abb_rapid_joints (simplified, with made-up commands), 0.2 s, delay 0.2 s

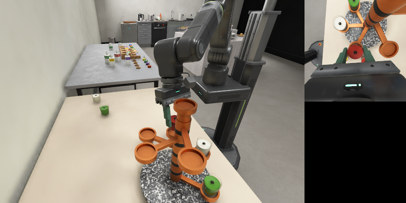R joints -48 47 68 15 59 109, 471 446 178, -9 24 -97, 93 38 0, 48. Torso joints 458. Camera 628 842 502, -16 -84 -51, -98 18 0
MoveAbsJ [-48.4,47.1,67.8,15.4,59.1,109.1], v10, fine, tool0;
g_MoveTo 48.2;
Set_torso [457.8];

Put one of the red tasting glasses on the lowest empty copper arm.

MoveAbsJ [-48.3,48.5,68.3,16.0,57.4,108.3], v60, fine, tool0;
g_MoveTo 35.1;
